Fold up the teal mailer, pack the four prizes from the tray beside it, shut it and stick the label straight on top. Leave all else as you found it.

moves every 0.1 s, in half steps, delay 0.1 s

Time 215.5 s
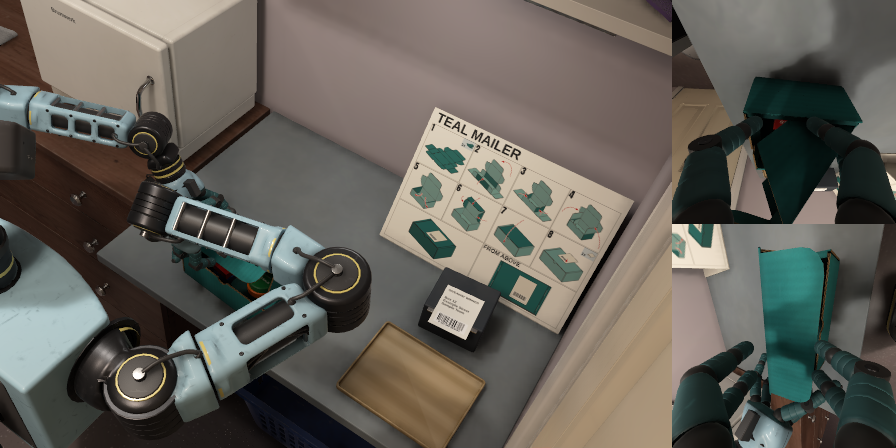C548 R467741455532582548450558436062t518461631i519539631m481539631r481462631e518692394 L458761476541588474552500585045t518531631i519470631m481410617r481567630e360705491

R510530511497500504500
R511530515491500509500 Li500498499
R515530517484500512500i500499501 Li500496499
R517528521481500516500 Li500495499
R518528523477500518500
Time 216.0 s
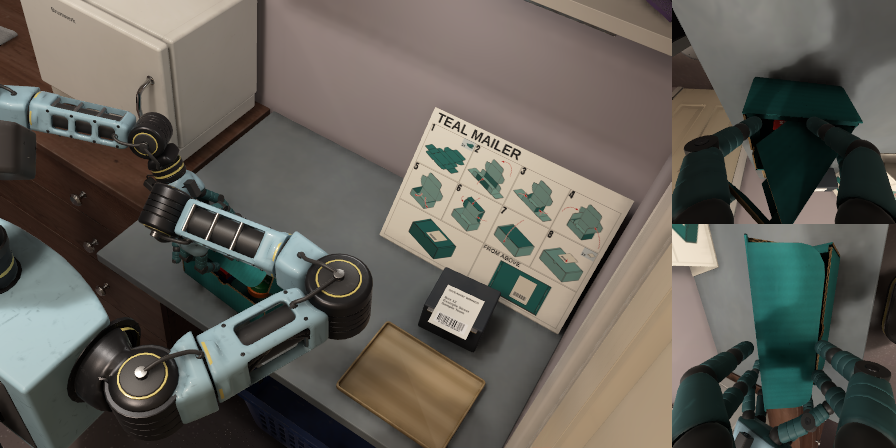C548 R470747458527587542446550432063t518461631i519540631m481539631r481462631e519695393 L458762476541588475552500585046t518531631i519469630m481410617r481567630e359705491

R520526524477500518500i500498500 Li500495502
R520524524477500518500 Li500500502
R517524521485500514500
R511526513
R504528505500500500500
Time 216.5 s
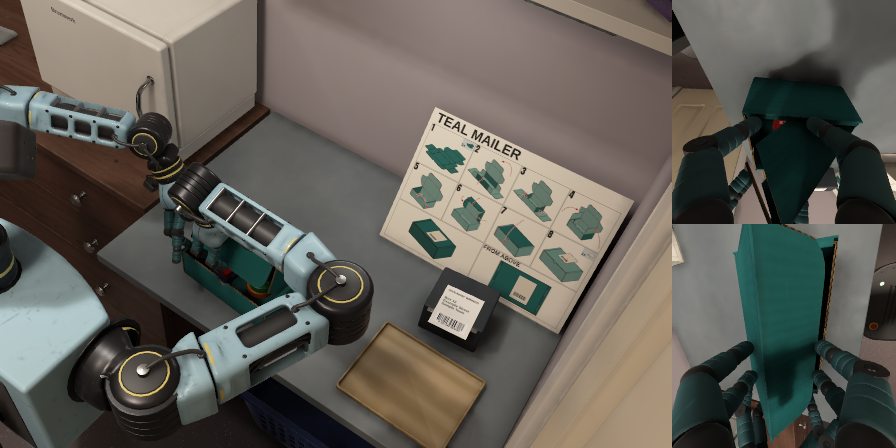C548 R473753462517594530442534426062t518461631i519540631m481539631r481462631e519699393 L458762476541588475552500586045t518531631i519469630m481410617r481567630e359705491

R500528500506500495500i500497500
R499526498510498493500
R498524496514500491500 Li500499502
R498522496506500495500 Li500501502
R500518500496500502500t501501500 Li500502502
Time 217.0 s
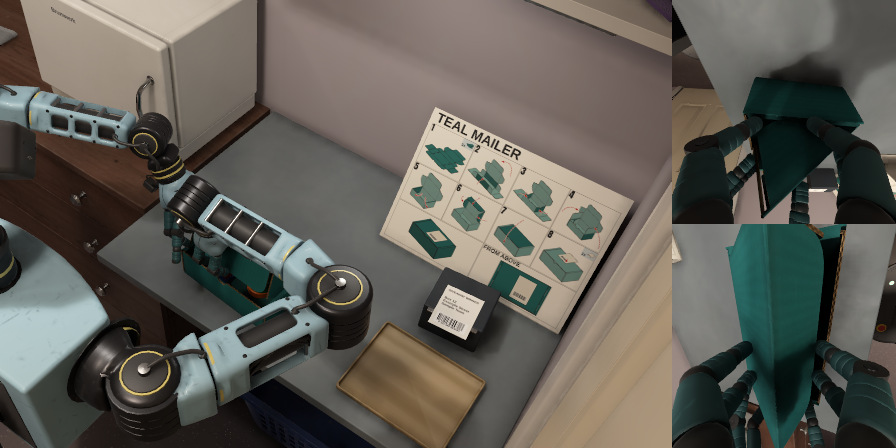C548 R473757462521591535443540428063t518460631i519539631m481539631r481461631e519701393 L458762476541588475552501586044t518531631i519471630m481410617r481565631e360705491

R502516504485500511500
R504514505481500516500 Li500501502
R504512505479500517500 Li500500502
R504512505479500517500t500503501 Li500498502
R504512503482500513500 Li500497502
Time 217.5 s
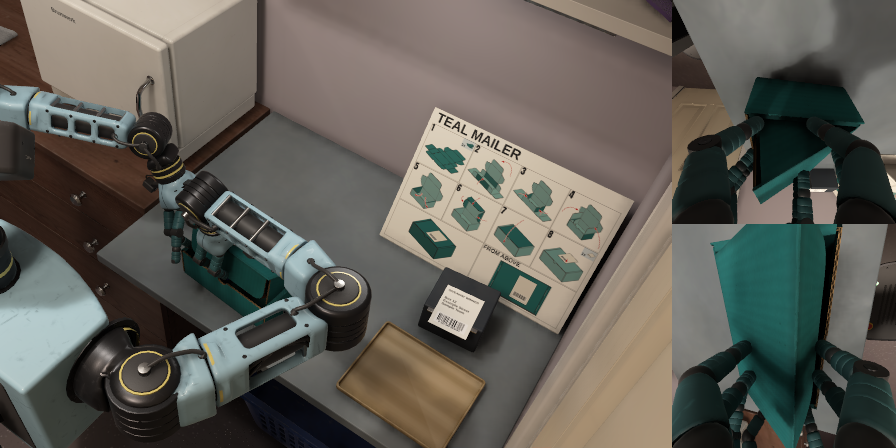C548 R473759462513596525441527424063t519460631i519540631m481540631r481460631e518702393 L458761475541588474552501586044t518531631i519471631m481410617r481563632e360705491

Rt500503500i500497499 Li500495502
Ri500495500m500495500r500504500 Li500493502
Rt500505499i500490499m500490499r500509499 Li500492502
Rt500504500i500492499m500491499r500507499 Li500491501
Rt500502501i500495500m500495500r500504500 Li500490501
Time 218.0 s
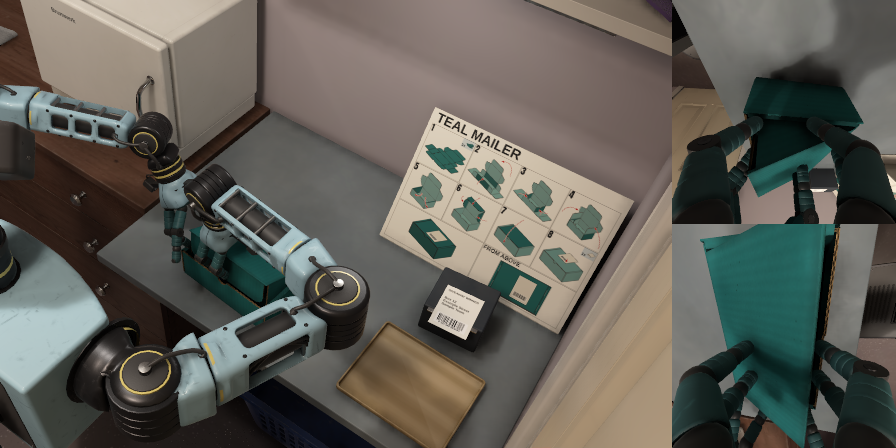C548 R473760462510597520440522423058t519462630i519537631m481536631r481463631e518703394 L458761476541588474552501586045t518531631i519470631m481410617r481563632e360705491

Ri500499500m500499500r500502500 Li500490501
R497504495t499500500m500501500r500501500
R492504488497500504500i500501500 Li500492501
R487508482r500500501e503496496 Li500493502
R482512476501500502500t500501500m500501500 Li500494502
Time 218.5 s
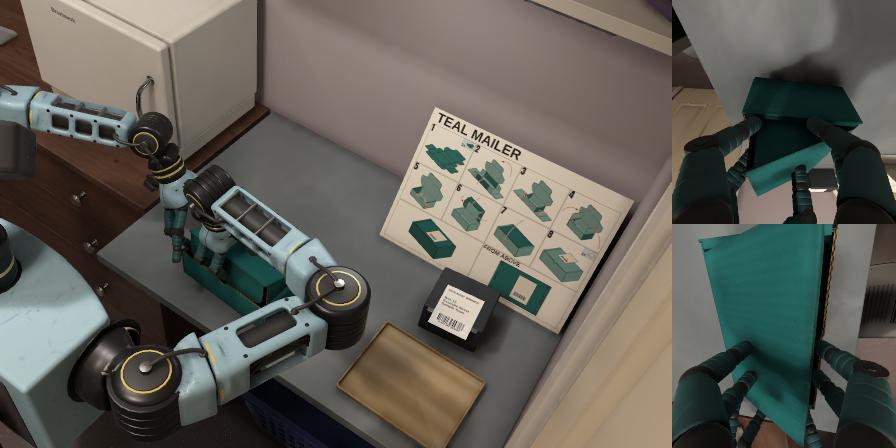C548 R473760461510597520440522423064t518459631i519539631m481539631r481460631e518703394 L458762476541588474552501586046t518531631i519469630m481410617r481563632e360705491

R478514473504500498500t500503500i500498500m500499500r500503500 L498510496i500496502
R477518471506500495500t500507500i500493499m500493499r500509499 L498504496i500498502
R479522475506498495500t500508500i500492499m500492499r500511499 L499496498i500499502
R484524481508498494500t500508500i500492499m500492499r500511499 L497486499i500500502
R489524485506498495500t500507500i500494500 L493470503i500500502
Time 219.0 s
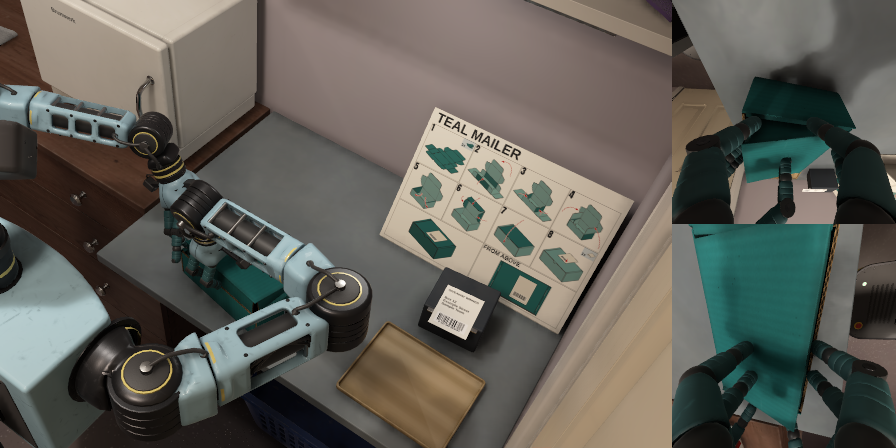C548 R469764457513596525441527424054t518462631i519533630m481532630r481464631e519703393 L458761476541588475552501586046t518531631i519468632m481410617r481563632e359705491

R492524488506500495500i500497500m500498500r500506500 L485452510i500500501
R496524491 L476440516i500503499
R497522495502500499500t500503500m500500501r500502500 L474436519
R501518497t500503500i500500501m500501501 L478446515i500501498
Ri500501500m500502500r500499500 L486466509
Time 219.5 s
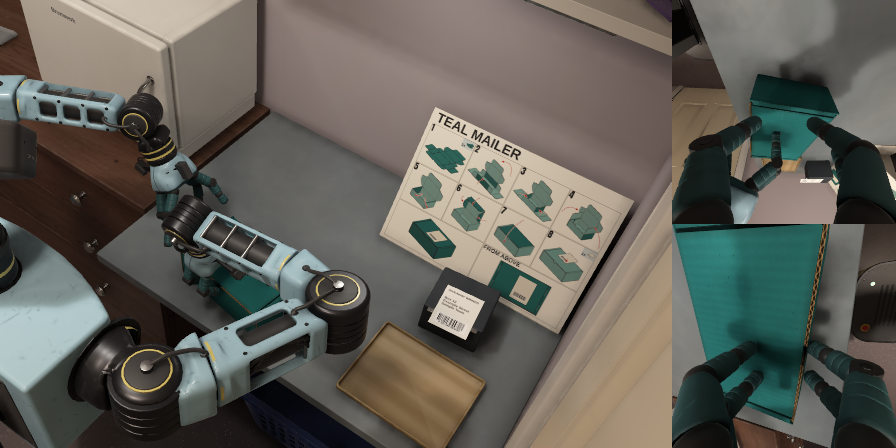C548 R468767456516595528441531425050t518465631i519532631m481531631r481469631e518705393 L454750479542587475551500586045t518531631i519470632m481410617r481563632e354701490

Rt500502500m500502500
Rt500503500m500501500
Rt500498500i500505500m500506500r500494500
hold
hold
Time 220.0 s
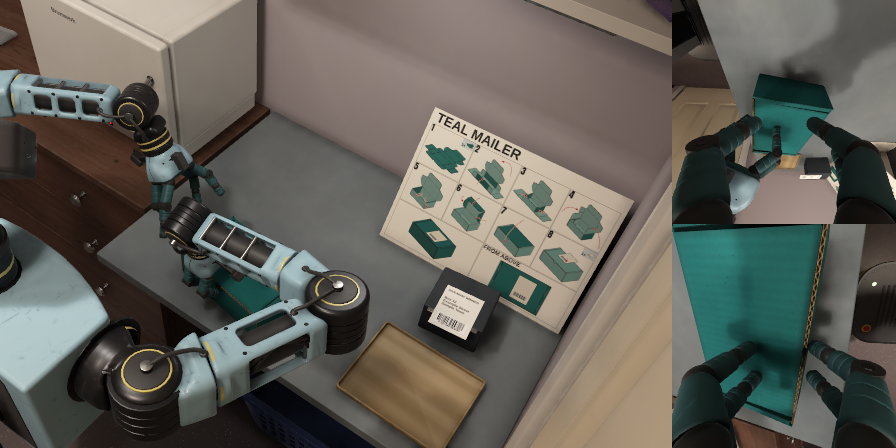C548 R468768456516595528442532425055t518464630i519535631m481535631r481465631e518705393 L453748479542587475552500586046t518531631i519469631m481410617r481563632e354700490

Rt500497501i500504501m500504501r500496501
Rt500496501m500502500r500497500 L502500499
Rr500498500 L504500498
hold
hold
hold
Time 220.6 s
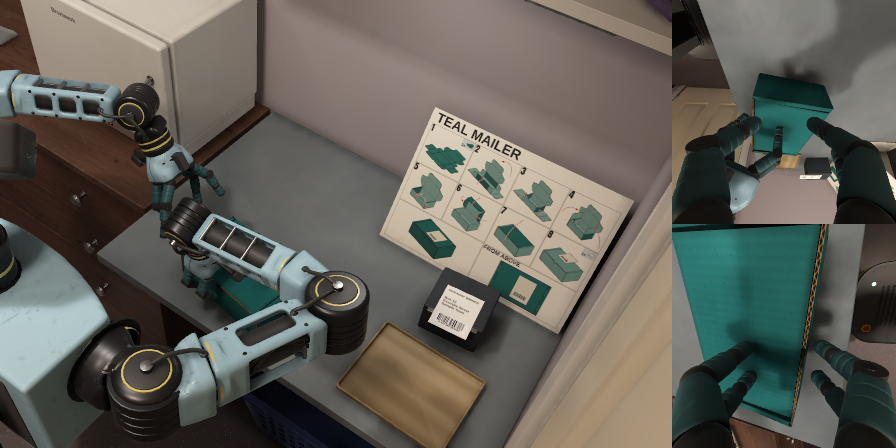C548 R468768456516595528442532425062t518461631i519539631m481538631r481461631e518705393 L453748479541588475552500586046t518531631i519469631m481410617r481563632e354700490

R502484499t500504500i500496499m500495500r500505500 L507502501502504504500t500506497i500493496m500521512r500497499
R505464497t500512500i500488499m500488500r500512500 L514502502505506506500t500508490i500492490m500529514
R512434492t500512500i500488500m500488500r500512500 L520502504507508510500t500506490i500494490r500496499
R521416483t500512500i500488500m500488500r500512500 L521500501509510509500t500501491i500499491m500516505r500495500
R534406475t500508500i500499500r500508500 L521500501510510511500t500495493i500504493m500510502r500495500
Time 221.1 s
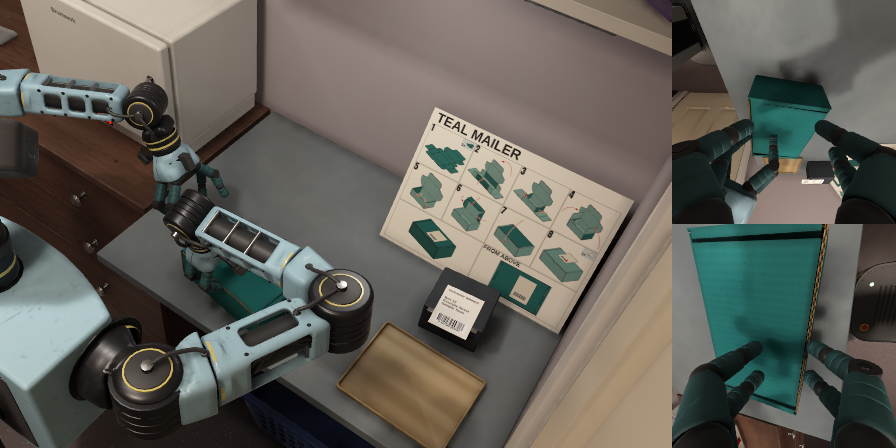C548 R470760455515595528441531425038t518473631i519528631m481527631r481473631e520701391 L456749480537590476555500583058t518538620i519463621m481437630r481558631e359699491

R544404468t500507499i500490498m500489498r500511498 L521502501509510509500t500493494i500506494m500508501r500495500
R555408462t500504500i500495500m500496500r500504500 L520502504508510512500t500493494i500507494m500506500r500495500
R556418460t500503500m500497500r500503500 L520502504507510510500t500494495i500506495m500506500r500495500
R543442469i500497501m500500501 L520502504510510511500i500505496m500506500r500495500
R524468480t500507498i500489497m500489497r500512497 L520502504509510509500t500497497i500503497m500506500r500495500
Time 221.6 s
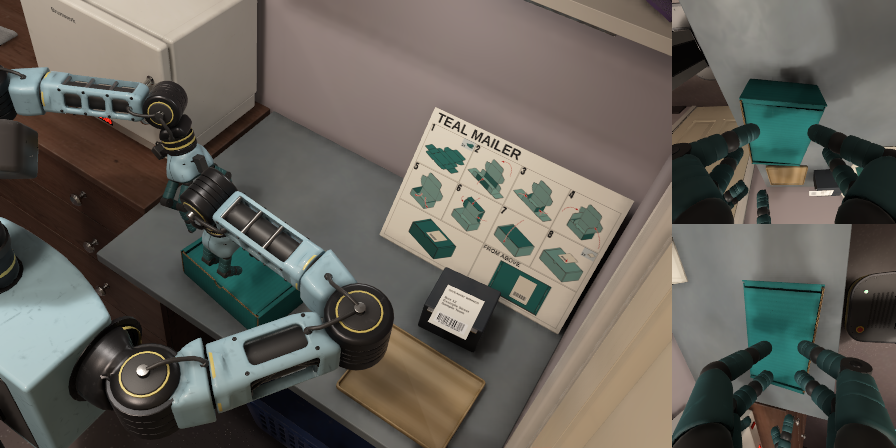C548 R480742448515595528441531425024t518481631i519521631m481519631r481480631e525695379 L460749481528594479561500579039t518527612i519472613m481448631r481551631e368698490

Rt500501500i500498500m500500501r500501500 L520502504509510509500t500497497i500502497m500506500r500495500
Rt500499501m500502501r500498501 L520504506509508509500t500497498i500503498m500506500r500495500
L520504506510508511500t500496499i500503498m500506498r500495497
L520502504510508511500t500495500i500504499m500506496r500495495
Lt500495500i500504499m500507491r500494491
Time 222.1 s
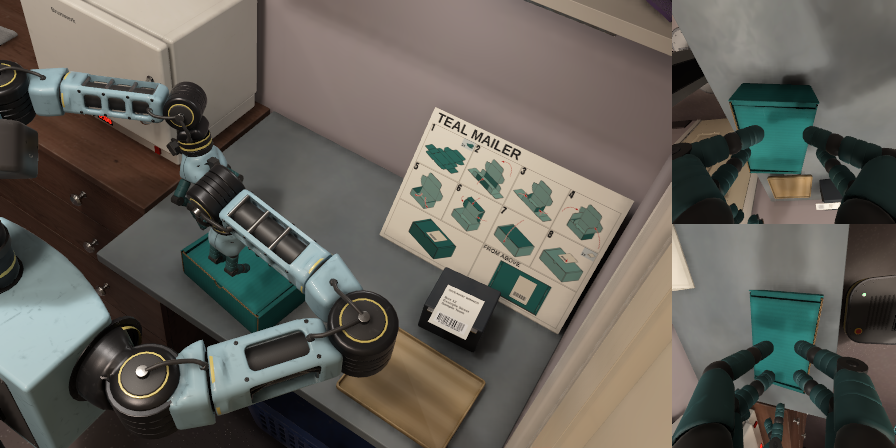C548 R481741448515595527441531425021t518481631i519519631m481519631r481481631e525694378 L464750483520597483566500575029t518522609i519476609m481457629r481543629e377696489

L506500499504504503500t500495500i500505500m500505491r500495491
Lt500495500i500505500m500505492r500495492
Lt500495500i500505500m500506493r500494493
Lt500495500i500505500m500507494r500493494
Lt500495500i500505500m500507494r500493494
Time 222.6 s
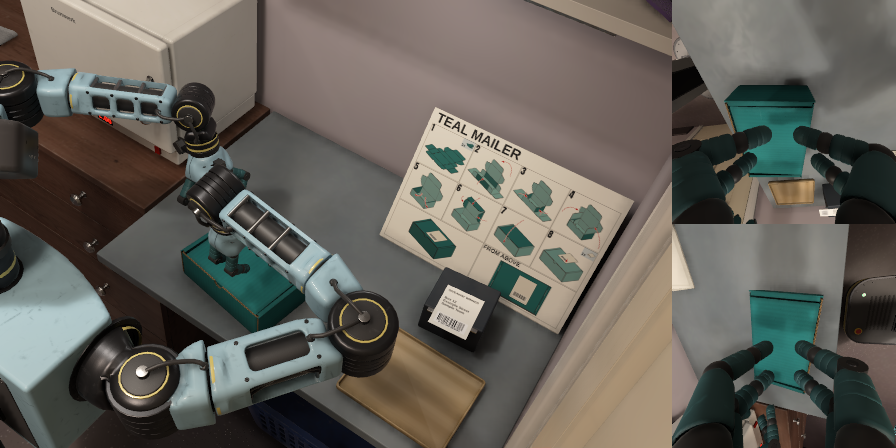C548 R481741448515595527441531425021t518481631i519519631m481519631r481481631e525694378 L465751483518597484568500574015t518514609i519483609m481466617r481534617e379696489

Lt500496500i500505500m500506495r500494495
Li500505500m500504496r500495496
L495498498i500504500m500503497r500497497
Lm500502497r500497497
Lm500502498r500497498
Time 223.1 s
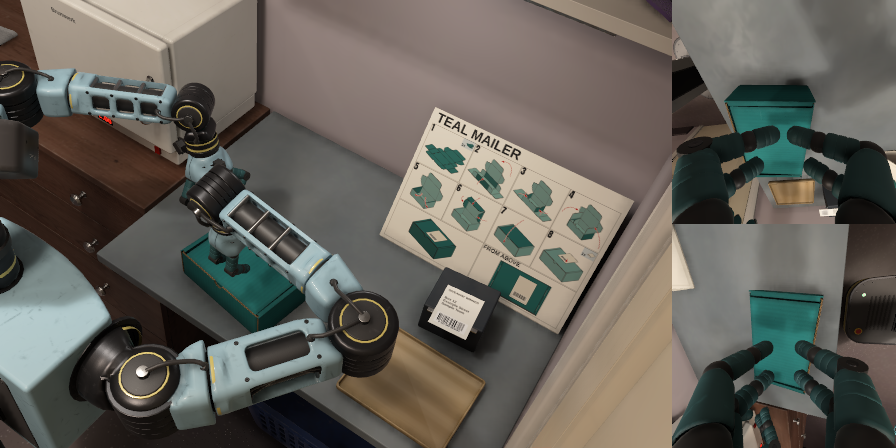C548 R481741447515595527441531425021t518481631i519519631m481519631r481481631e525694378 L465750483518597484568500574004t518510609i519489609m481473611r481526611e378696489

Lm500503498r500497498
Lm500503499r500496499
Lm500504499r500496499
Lm500504499r500495500
Lm500506499r500495500
R497504499500496504500 Lm500505500r500495500
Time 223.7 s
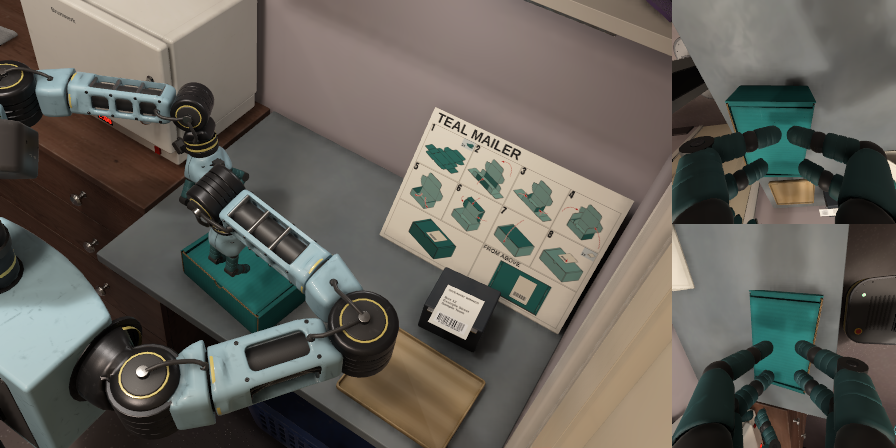C548 R481741447515595527441531425021t518481631i519519631m481519631r481481631e525694378 L465750483518597484568500574004t518510609i519490609m481478609r481520609e378696489

R493514499498490514500 Lm500505500r500495500
R489528501498478528500e511522468 Lm500505500r500495500
R487538504503468543500e515534448 Lm500505500r500495500
R489544510513462556500 Lm500505500r500495500
R501542517529462566500 Lm500503500r500498500
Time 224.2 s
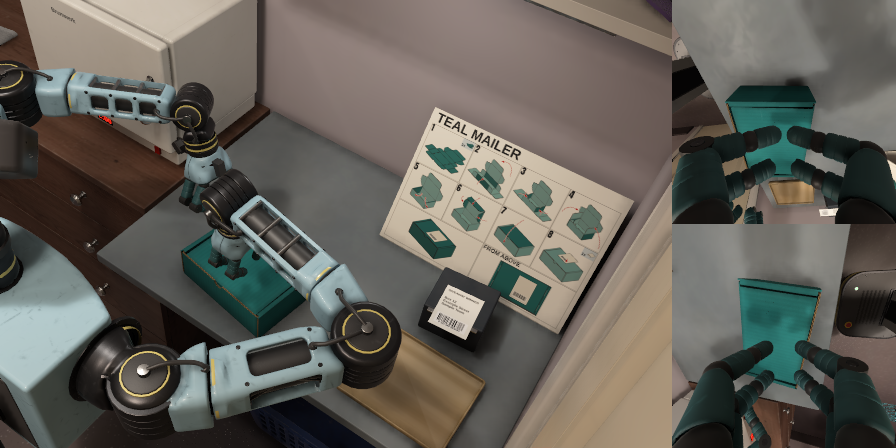C548 R479746448496596528447521418021t518481631i519519631m481519631r481481631e528699371 L465750483518597484568500574004t518510609i519490609m481486609r481513609e378696489

R527536525549468565500 Lt500498499i500503498m500502498r500498498
R570528531568480554500 Lt501500500i500500501m500502500r500499500
R624522527585498535500 Lt500501500i500499500
R683522512592520507500 Lr500499501
R736524484588540476500
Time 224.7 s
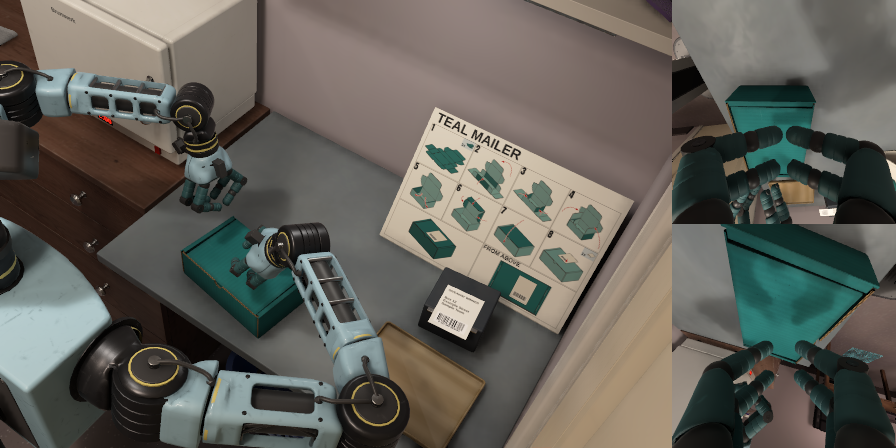C548 R489752454456570557452535420021t518481631i519519631m481519631r481481631e527709345 L465750483518597484568500574003t519510609i519490609m481489609r481511609e378696489

R774526447576556446500
R788526407557564424500
R779518373533566411500
R752508355512562410500
R708498356499554419500
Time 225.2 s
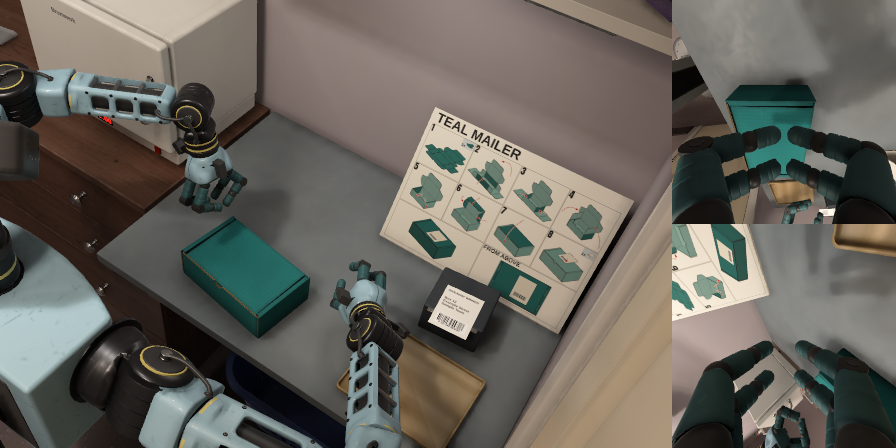C548 R543756441507544589457582463022t518481631i519519631m481519631r481481631e519702322 L465750483518597484568500574005t518510609i519490609m481490609r481510609e378696489

R656492377493542435500
R602492411491530453500
R554494450
R522496476
hold
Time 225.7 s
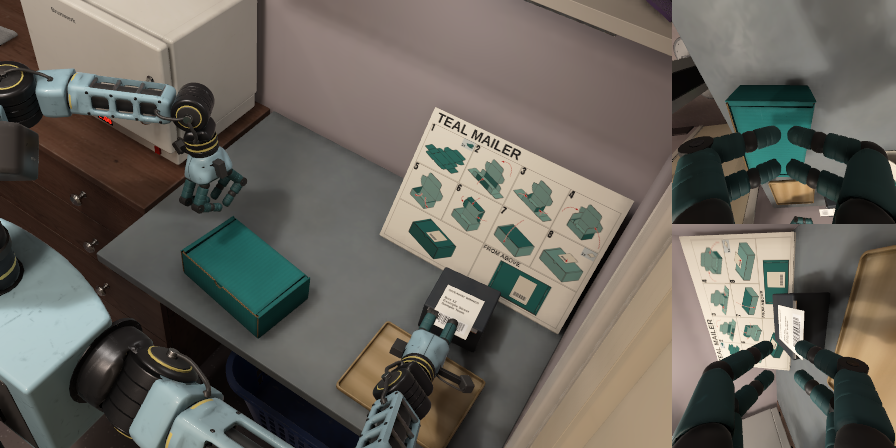C548 R570755422543538582481593467022t518481631i519519631m481519631r481481631e516695317 L465750483518597484568500574005t518510609i519490609m481490609r481510609e378696489

hold
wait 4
R495498498
hold
hold
hold
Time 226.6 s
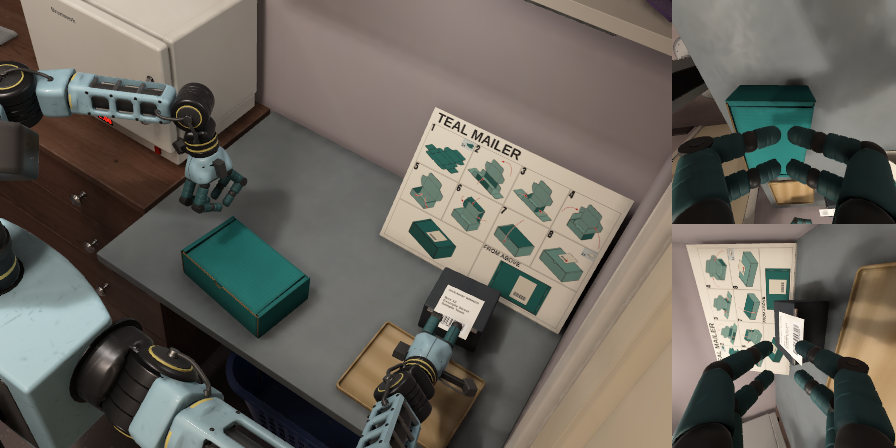C548 R570755421544538582482593467022t518481631i519519631m481519631r481481631e516694317 L465750483518597484568500574005t518510609i519490609m481490609r481510609e378696489

hold
R508538512514502491500t500501500i500499500m500499500r500501500
R512572525526500485500
R515576541528498484500
R514554547522496490500
